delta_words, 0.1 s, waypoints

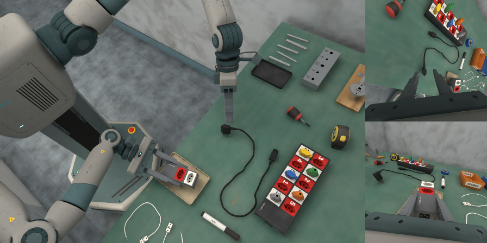R -141 853 232, 84 39 -37, -40 0 -92, 50. L 34 790 418, -2 88 -48, -5 -48 -88, 48. Camera 893, -14 88 45, 99 15 0

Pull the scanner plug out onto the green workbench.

R down 16 close 10 L right 20 up 40 away 25 tipaway 0
